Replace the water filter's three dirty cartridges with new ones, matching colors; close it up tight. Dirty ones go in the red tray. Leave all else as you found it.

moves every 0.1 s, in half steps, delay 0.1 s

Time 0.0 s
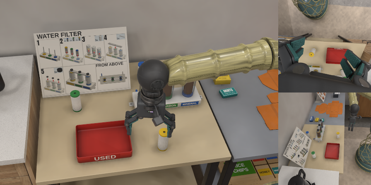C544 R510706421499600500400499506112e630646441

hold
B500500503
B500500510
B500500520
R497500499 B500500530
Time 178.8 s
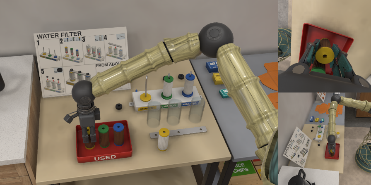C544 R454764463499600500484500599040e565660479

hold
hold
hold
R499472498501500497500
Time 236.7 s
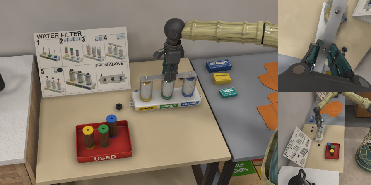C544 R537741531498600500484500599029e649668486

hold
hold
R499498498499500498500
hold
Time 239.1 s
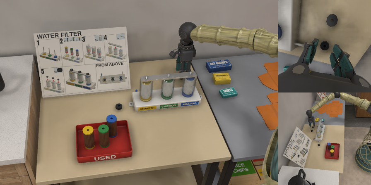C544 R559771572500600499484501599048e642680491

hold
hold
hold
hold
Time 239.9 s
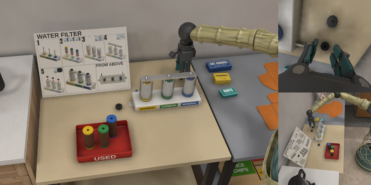C544 R559771571500600500484500599048e643680491

hold
R503502501
R503502503
hold
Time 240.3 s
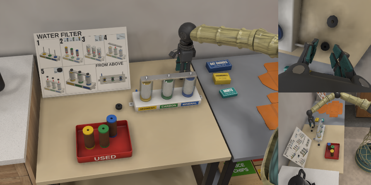C544 R559771571500600500484500599048e643681491

hold
hold
R497512497
R495528498
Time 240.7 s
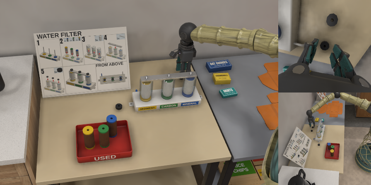C544 R559771572500600500484500599048e643681491

R495530498
R497524497
R501512497
hold
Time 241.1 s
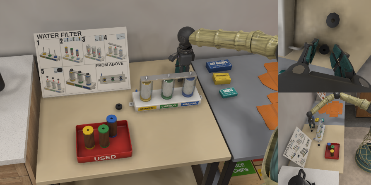C544 R558778572500600500484500599048e641682492

hold
R500500500502500499469
R500500500
hold
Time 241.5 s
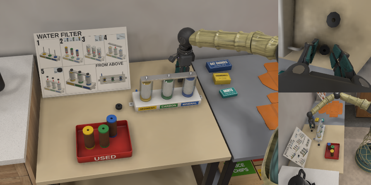C544 R559778572500600500484500599041e641683492

hold
hold
hold
hold
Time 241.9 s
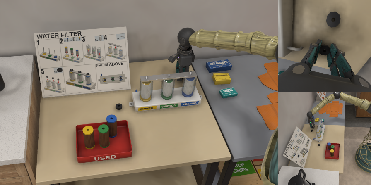C544 R559778572500600500484500599028e641683492

hold
hold
R497496497
hold
R498496496
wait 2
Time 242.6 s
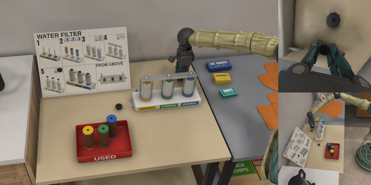C544 R558778572500600500484500599028e641683492

R499484498
R499468498
R497446499
R497430499
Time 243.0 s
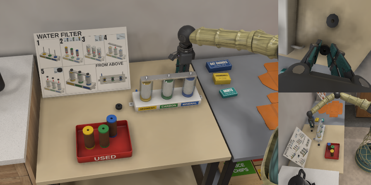C544 R558772572500600501484499599028e642681491

R498428496500492500500
R499432494500482500500
R499422487499466498500
R501408476499452498500
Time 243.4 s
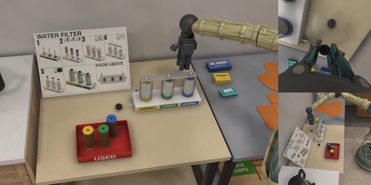C544 R559758571500600501474499597028e645678490

R504408459500444500500
R508416442498440501500
R510432428497438499500
R512448416497440499500
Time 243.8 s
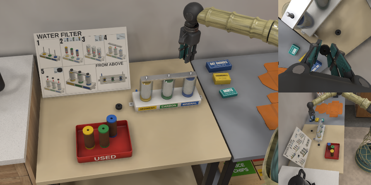C544 R560738559499600501432499573028e656674485

R512464412499446498500
R513478414497454499500
R512490432497466499500
R509496455497478499500
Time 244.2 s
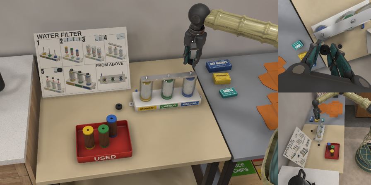C544 R563732543500600501412499548028e666678482

R503498477497488499500
hold
R498498494
hold
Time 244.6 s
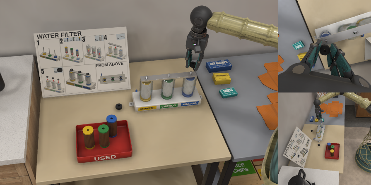C544 R564732539500600500409500541028e669680481

hold
hold
hold
R500500500
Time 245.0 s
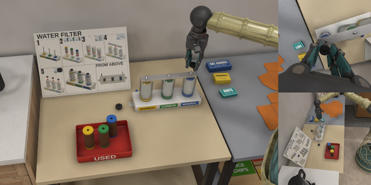C544 R564731539500600500409500541028e669680481

hold
hold
R492504482
R486510467
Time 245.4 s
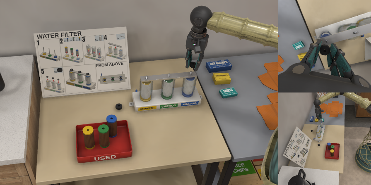C544 R564732539500600500409500541028e669680481

R489512474
R496510491
R499510498
R502512499
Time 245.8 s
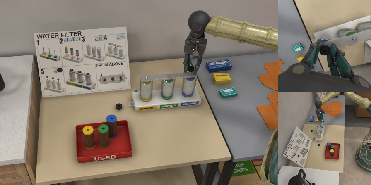C544 R562734535500600500409500541028e670681481

R502508499
R499502498
hold
hold
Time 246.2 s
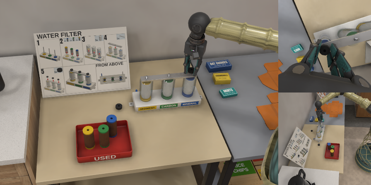C544 R562736535500600500409500541028e670682481

R499504498
R499508498501506502500
R499506498500538500500
R499500498500574500500
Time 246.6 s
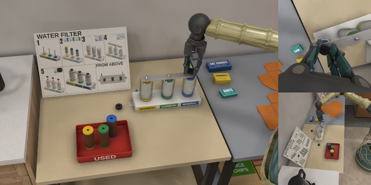C544 R562738535500600500411500547029e670682481

R498496496500592500500
R499496498502598499500
R499496498502586499500
R499496498500566500500
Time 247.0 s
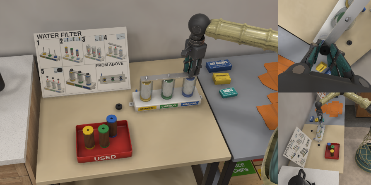C544 R562738535500600500461500592028e670681481

R499496498500538500500
hold
hold
R499496498502500499510
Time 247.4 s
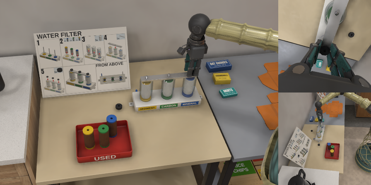C544 R562738535500600500483500599028e670681481

R499498498502500499505
R501498497
R517500493
R537500491
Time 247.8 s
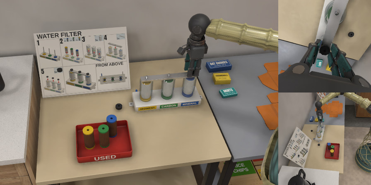C544 R563737534500600501483499599034e672682480

R532500504
R512500517
R480500515
R455498502
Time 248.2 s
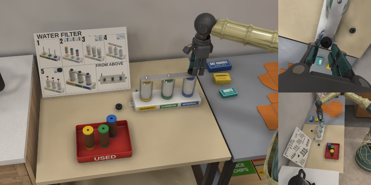C544 R568738537500600500483500599036e674684479

R441498499502502499500
R443498498
R465498489
R491496478
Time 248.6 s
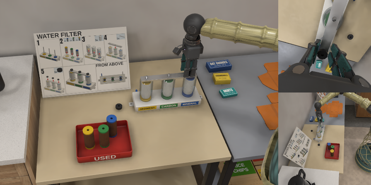C544 R557738534501600499483501599034e666677482

R521500482
R540500492
R550500494
R548500495
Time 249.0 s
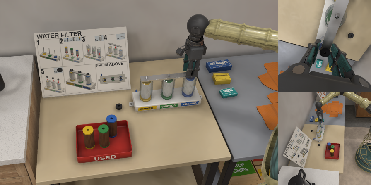C544 R563738534499600501483499599035e672682480

R528500505
R505498517
R477498512
R455496502
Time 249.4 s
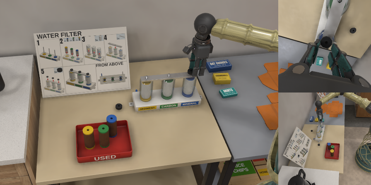C544 R567738536500600499483501599036e672682480

R441496499e462478514
R443496498
R465496489
R493496479
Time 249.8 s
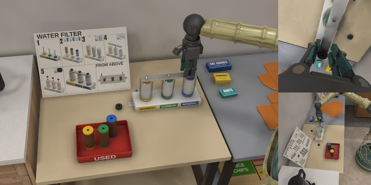C544 R557738534501600500483500599034e665677482

R527502486
R548504495
R555504496
R550502496
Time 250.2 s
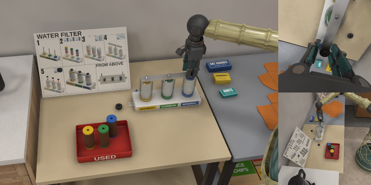C544 R562738534500600501483498598035e670681481

R530500504
R504500515
R475498513
R453496503
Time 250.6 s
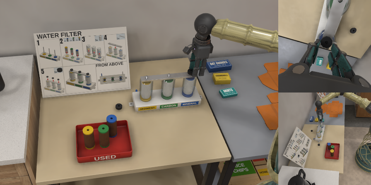C544 R567738536500600499483501598036e672683480

R441496499
R443496498
R467496488
R494496481
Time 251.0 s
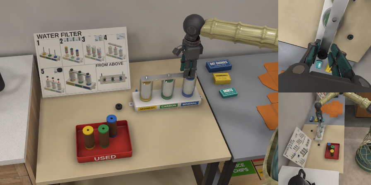C544 R556738534501600500483500599033e665676482

R527502486
R548504495
R557504495
R550502496
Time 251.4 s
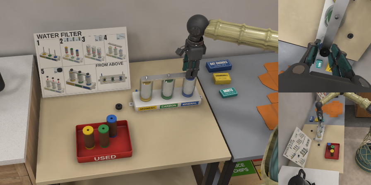C544 R562738534500600501483499598035e670680481

R530500504
R504500515
R474498511
R453496503
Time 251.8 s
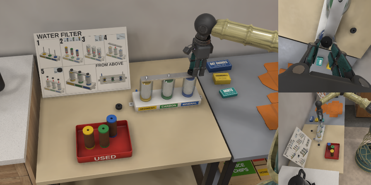C544 R568738537500600499483501599036e674684479

R441496499
R443496498
R465496489
R491494480
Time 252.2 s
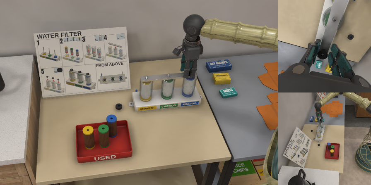C544 R556738534501600500483500599033e664676482

R526502484
R548504495
R557504495
R552502495
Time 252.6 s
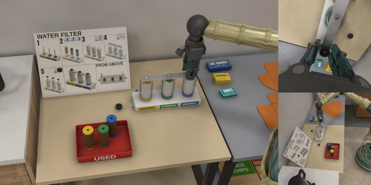C544 R562738534500600502483498598035e669680481

R530502504
R504500515
R474498511
R454498500
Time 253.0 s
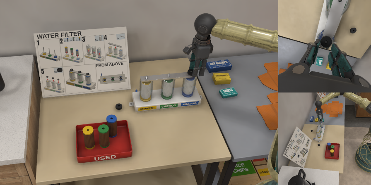C544 R568739537500600499483501599036e673684479

R459496500
R478498505
R495500509
R498502510
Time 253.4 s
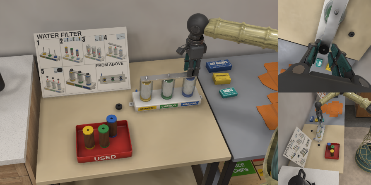C544 R562738535502600500483500599034e668679481

hold
R499502503
R501504493
R501504493
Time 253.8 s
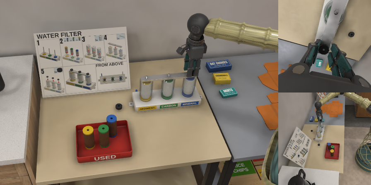C544 R562738535501600500483501599033e669679481

hold
hold
R498498496501500502484
hold
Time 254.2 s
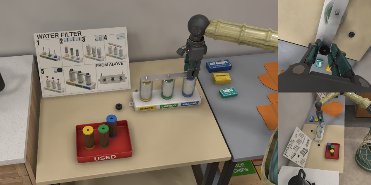C544 R562739535500600500483500599033e670681481

R499498498500500500500
hold
hold
hold
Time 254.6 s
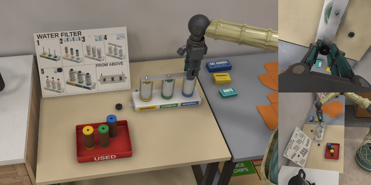C544 R562738535500600500484500599029e670681481

R501500497500502500500
R501500497500522500500
R501500497500546500500
R499500498499552498500
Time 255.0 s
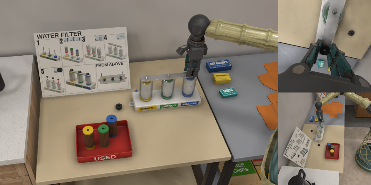C544 R562738535499600500500500600029e670681481

R499500498499546498500
R499500498500530500500
hold
R501500497
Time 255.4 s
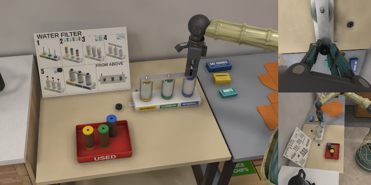C544 R562738535500600500520500598029e670680481

hold
hold
R501500497500512500500
R499500498500522500500
R499500498499528498500
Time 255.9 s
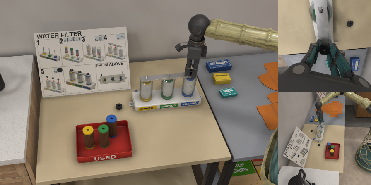C544 R562738535500600500527500596029e670680481

R499500498499528498500
R501500497500520500500
hold
hold
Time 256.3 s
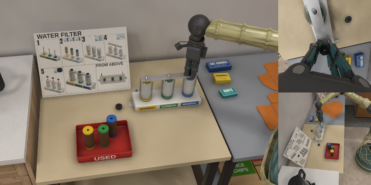C544 R562738535500600500537500593029e670680480

R499498498500500500500
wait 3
R499498498500500500517
hold
hold
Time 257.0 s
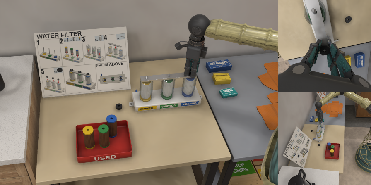C544 R562738535500600500537500593034e670680480

hold
hold
hold
R500474500
R495448504499496498500
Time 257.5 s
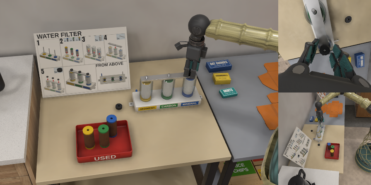C544 R562737535500600500537500593046e670679480

R483436520500482500500
R467448540500472500500
R456488556502472499500
R451530564502476499500
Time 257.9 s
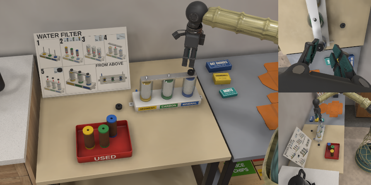C544 R556727543500600500521500598046e660670482

R452556566500480500500
R455564567500482500500
R459570561503482501500
R460574554503480501500
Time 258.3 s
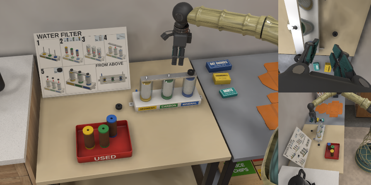C544 R546741558500600499506501600046e643669488

R467582545503480501500
R473588538503480501500
R483592527503482501500
R490588517503484501500
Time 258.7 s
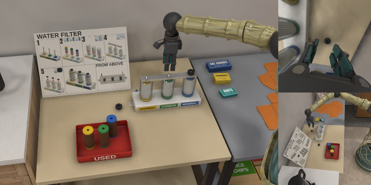C544 R539760566501600499491501600046e630675492

R495568509503488501500
R498546501503492501500
R501522497
R501506497501498502500
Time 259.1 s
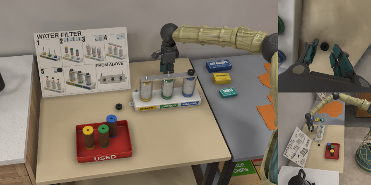C544 R538771567500600500485500599046e627678493

hold
hold
hold
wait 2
R503514501
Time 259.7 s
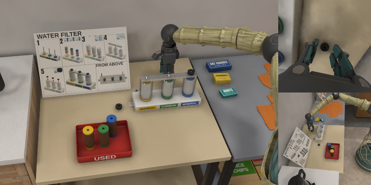C544 R539771567500600500484500599046e628679493

R503530503
R503534501
R500526500
R499512498
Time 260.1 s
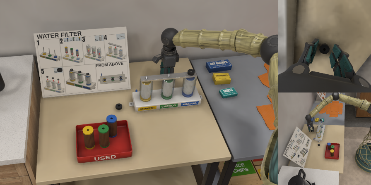C544 R539778568500600500484500599046e627682494

R499502498
hold
R499498498500500500471
R499498498
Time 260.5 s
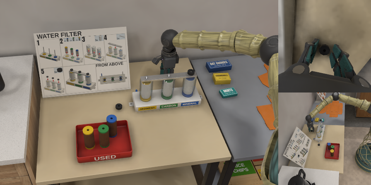C544 R539778568500600500484500599046e627682494

hold
hold
hold
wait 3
R500486500
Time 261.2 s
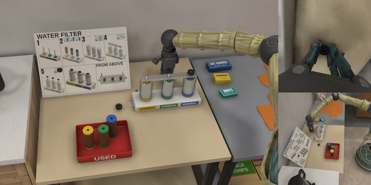C544 R539778568500600500484500599027e627682494

R500470500
R499446498
R500430496
R498428496499492498500
